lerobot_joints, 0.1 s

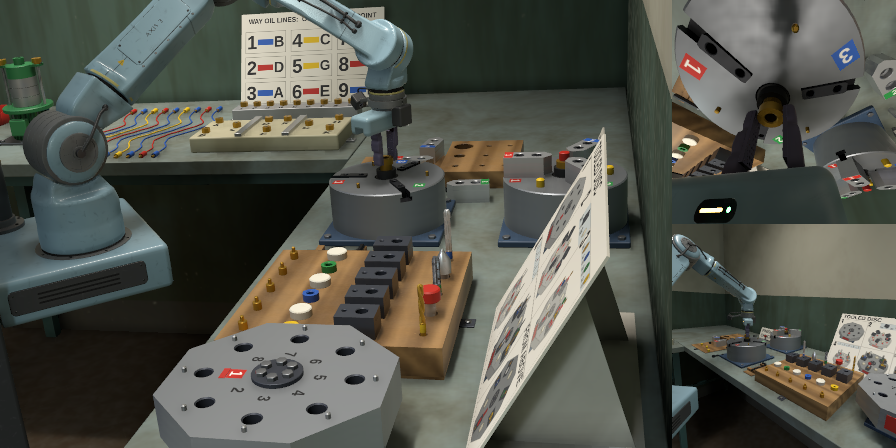R joints -12 49 -45 90 20 69 5, 602 -147 129, -1 1 -100, 93 36 0, 27. Torso joints 513. Base. Camera -166 -1643 622, 37 86 -35, 90 -43 -9
{"j1.pos": -11.6, "j2.pos": 48.5, "j3.pos": -44.7, "j4.pos": 90.1, "j5.pos": 19.8, "j6.pos": 68.8, "j7.pos": 5.5, "grip.pos": 37, "t1.pos": 513.1, "forward.pos": 0.0, "left.pos": 0.0, "turn_left.pos": 0.0}

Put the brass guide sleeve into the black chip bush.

{"j1.pos": -11.4, "j2.pos": 48.8, "j3.pos": -44.4, "j4.pos": 90.3, "j5.pos": 20.3, "j6.pos": 68.2, "j7.pos": 5.4, "grip.pos": 0, "t1.pos": 513.1, "forward.pos": 0.0, "left.pos": 0.0, "turn_left.pos": 0.0}
